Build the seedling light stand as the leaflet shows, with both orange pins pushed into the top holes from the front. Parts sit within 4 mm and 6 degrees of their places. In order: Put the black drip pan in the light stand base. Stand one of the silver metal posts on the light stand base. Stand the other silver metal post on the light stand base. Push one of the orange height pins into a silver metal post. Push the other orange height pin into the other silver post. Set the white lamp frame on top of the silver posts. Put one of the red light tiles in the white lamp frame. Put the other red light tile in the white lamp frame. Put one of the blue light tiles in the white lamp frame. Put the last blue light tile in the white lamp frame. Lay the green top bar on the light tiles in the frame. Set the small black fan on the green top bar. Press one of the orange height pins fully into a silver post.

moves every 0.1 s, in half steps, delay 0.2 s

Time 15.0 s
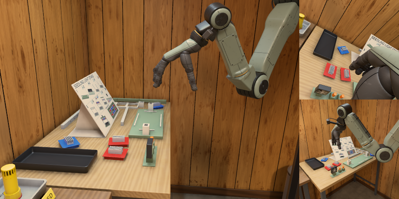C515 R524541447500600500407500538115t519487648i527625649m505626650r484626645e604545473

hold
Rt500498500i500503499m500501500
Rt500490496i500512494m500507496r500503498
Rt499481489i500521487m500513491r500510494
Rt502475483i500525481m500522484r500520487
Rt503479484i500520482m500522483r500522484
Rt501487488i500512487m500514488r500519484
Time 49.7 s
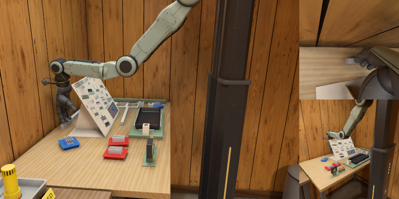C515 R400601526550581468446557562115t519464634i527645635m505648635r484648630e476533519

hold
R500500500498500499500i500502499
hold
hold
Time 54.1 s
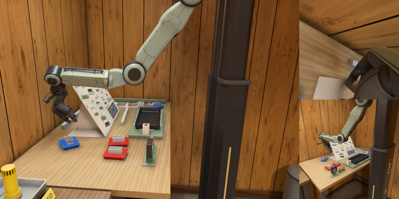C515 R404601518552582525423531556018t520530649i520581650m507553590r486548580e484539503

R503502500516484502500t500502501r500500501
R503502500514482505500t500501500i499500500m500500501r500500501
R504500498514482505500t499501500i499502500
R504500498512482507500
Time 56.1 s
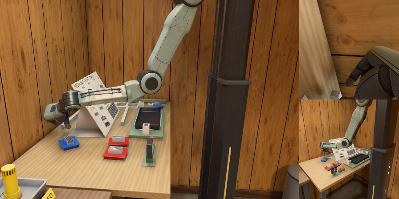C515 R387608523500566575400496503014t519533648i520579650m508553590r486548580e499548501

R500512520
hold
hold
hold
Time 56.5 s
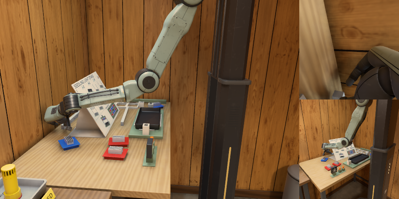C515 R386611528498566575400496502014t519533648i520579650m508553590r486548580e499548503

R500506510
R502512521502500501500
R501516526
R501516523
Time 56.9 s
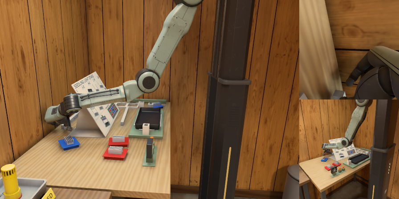C515 R387613530498566575400495502014t519533648i520579650m508553590r486548580e499548504

R501514523
R501512523
R500508513
R501502506
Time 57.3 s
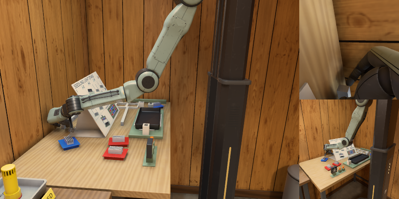C515 R387616535498566575400495502014t519533648i520579650m508553590r486548580e498548505

hold
Rt500501500i500499500
Rt500505500i500496500
hold
Rt500504500i500496500
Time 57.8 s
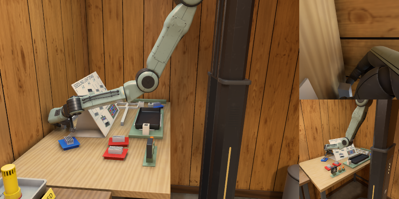C515 R387616536498566575400495502014t519533648i520579650m508553590r486548580e499548506

Rt500504500i500496500
Ri500496500
Rt500504500i500495500
Rt500504500i500495500
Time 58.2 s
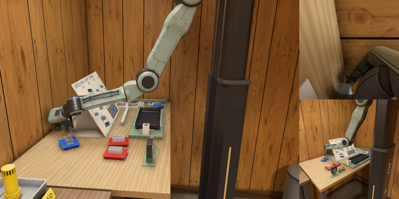C515 R387616536498566575400495502006t519539649i521574650m508553590r486548580e499548506

Rt500502499i500497499
Rt501507498i501494498m500500497r500500497
Rt502511496i502490496m500500496r500500496
Rt501511497
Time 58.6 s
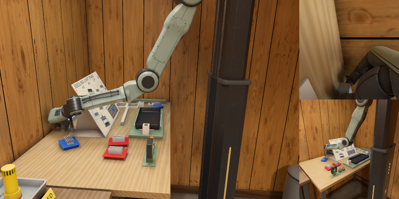C515 R387616536498566575400495502004t519539649i521571650m508553590r486548580e499548506

Rt501512497i502489497m500500496r500500497
Rt501511497m500500496r500500497
Rm500500496r500500497
Rm500500496r500501497
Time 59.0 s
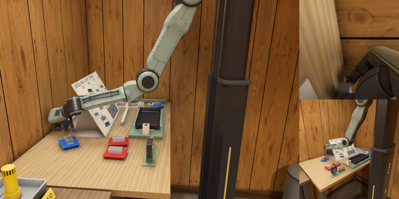C515 R387616536498566575400495502002t520541648i522571650m508553584r486548575e499548506

Rm500500496r500501497
R500500497
R500500483m500500497r500501497
R502498467500500503500
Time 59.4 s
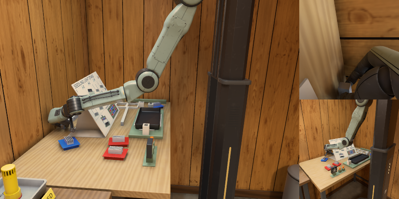C515 R387616536498566575400495502002t520541648i522571650m508553579r486549571e499548505

R503496460m500501497r500501498
R501496458498498503500
R501496458496498502500i501489496r500502499
R501494458492500501500
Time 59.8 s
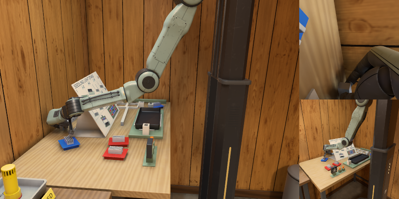C515 R387616528497566575400493502002t520541648i522571650m508554576r486550568e499548503

R498492452484500501500
R500492450481498499500
R500492456480498497500
R499492464477498498500
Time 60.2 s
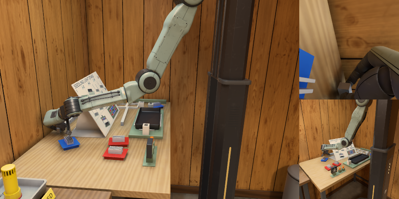C515 R387615518496572569400492501003t519541648i521571650m508554576r486552568e500548501

R498492469477498498500
R497494470477498498500
R497494470477498498500
R499494472477498498500
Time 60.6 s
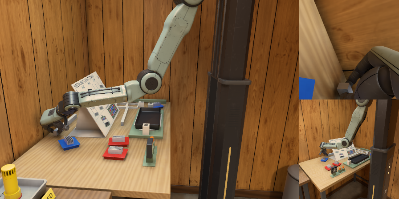C515 R387614509496582556400494501003t519541648i521571650m508554576r486552568e501548501

R499494472477498498500
R499494472477498498500
R499494464477498498500
R501496458477498498500
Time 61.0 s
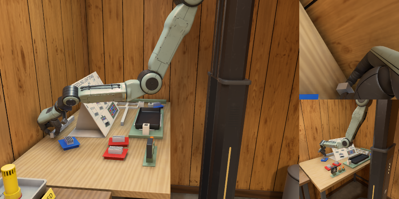C515 R386613502496591541400496500003t519541648i521571650m508554576r486552568e502549502

R502498447478498499500
R506500438480498497500
R508502432484500498500
R508504432487500500500
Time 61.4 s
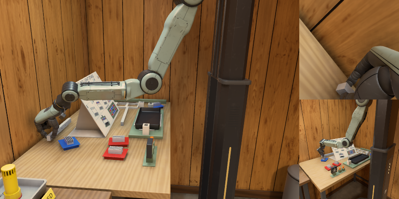C515 R386613491497597525400497499003t519541648i521571650m508554576r486552568e501549501

R508504432490500500500
R509504430493500500500
R511504431493500500500
R511504431493500500500
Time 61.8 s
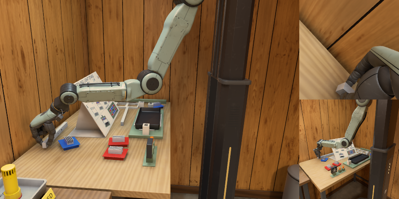C515 R388613475497599517400497499003t519541648i521571650m508554576r486552568e501548497

R511504431493502500500
R511504431492502501500
R508504432492500501500
R510504433493500500500
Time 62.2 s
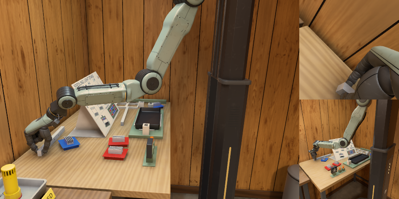C515 R391615459498599512400498501003t519541648i521571650m508554576r486552568e500546492

R510504440493500500500
R508502452
R505502474497500500500
R500500493
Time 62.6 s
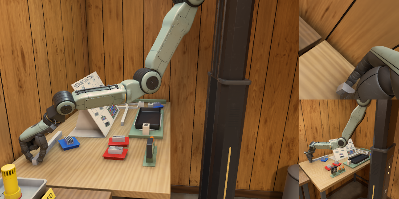C515 R393616445497600507400497501003t519541648i521571650m508554576r486552568e498544487

hold
hold
R500500500t501508498i501492498
Rt500503499i500497499
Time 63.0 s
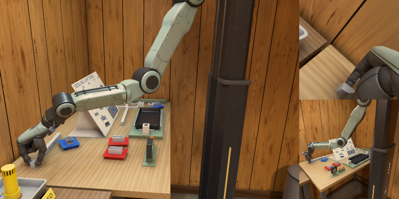C515 R393616443497600506400497501003t519541648i521571650m508554576r486552568e498544486

Rt500499500i500501500
hold
Rt500499500i500501500
hold
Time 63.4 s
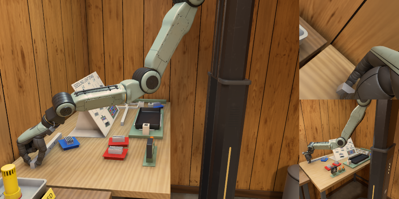C515 R393616443497600506400497501005t519539648i521572650m508554576r486552568e498544486

Rt500497500i499503500
Rt500493500i499507500m500498503r500498503
Rt501490500i499510500m500499505r500497507
Rt500493500m500499510r500497508
Rr500498508
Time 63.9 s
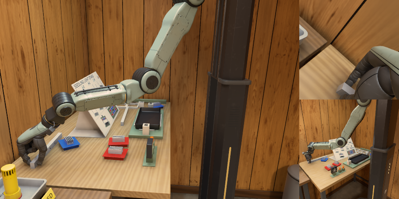C515 R393616443497600506400497501012t519535649i521577650m508553577r486551569e498544486

Rt500499500m500500504
R500496500m500500503r500500503
R500478500m500500503r500500502
R500458500t500501500i500499500
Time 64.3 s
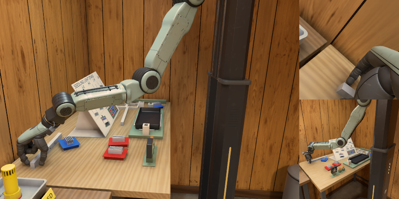C515 R393616443497600506400497501020t519529648i520583650m508552585r486548578e498544486

R502444504498500499500m500500503
R501440516496500499500
R498452546487498498500
R496472579475498497500
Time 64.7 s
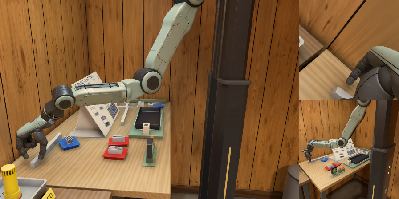C515 R393606444497600505400497501019t519530649i520583650m508552589r486548580e500546488

R496488596469498495500
R496494596468498496500
R496508579474498498500
R497520558481498499500
